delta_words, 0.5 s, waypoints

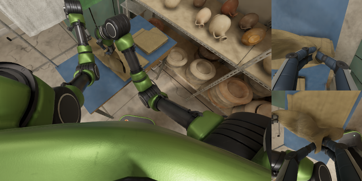R -172 475 432, -19 97 18, 88 25 -41, 0, tips 0 -7 141, 12 9 145, -12 9 144. L -366 578 641, 4 100 -4, -68 6 73, 0, tips 0 6 141, 12 -10 145, -12 -11 145. Base. Camera 1549, 0 94 35, 100 0 0

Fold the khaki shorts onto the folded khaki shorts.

R left 16 up 8 near 16 ccw 1t500515493i500486494m500486493 L left 16 up 12 near 16 tipaway 0t500486493i500515493m500515492 B500500500
